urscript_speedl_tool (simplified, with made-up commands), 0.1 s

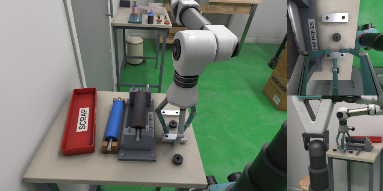R 113 447 383, 0 100 0, 86 0 -52, 32, tips 0 -24 199, 21 11 198, -17 10 200. Camera 468, 2 60 80, 100 -3 0

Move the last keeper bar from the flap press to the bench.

speedl(in_tool([-0.001, 0.000, 0.003, 0.00, 0.00, 0.00]), a=5)
rq_move(230)
set_thumb([0.000, 0.000, 0.000])
set_index([0.000, 0.000, 0.000])
set_middle([0.000, 0.000, 0.000])
